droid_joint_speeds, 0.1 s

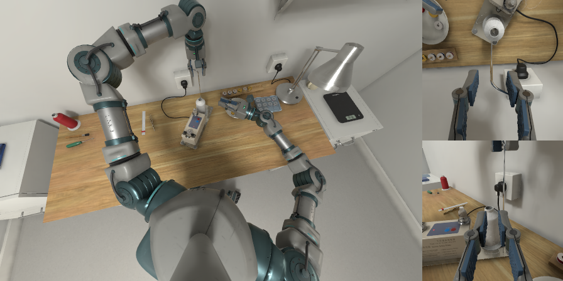R joints 73 17 -73 81 -32 32 -83, 544 172 921, -2 100 1, 100 2 0, 16. L joints 139 41 -123 79 119 -92 63, 567 313 1023, 0 1 -100, -56 83 1, 40. Torso joints 228. Base. Camera 138 28 1503, 32 16 -93, 45 -89 0

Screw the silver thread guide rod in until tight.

[0.00, 0.00, 0.00, 0.00, 0.00, 0.00, 0.00, 0.83, 0.00, -0.01, 0.01, -0.01, 0.02, -0.01, 0.01, 1.00, 0.000, 0.000, 0.000, 0.00]
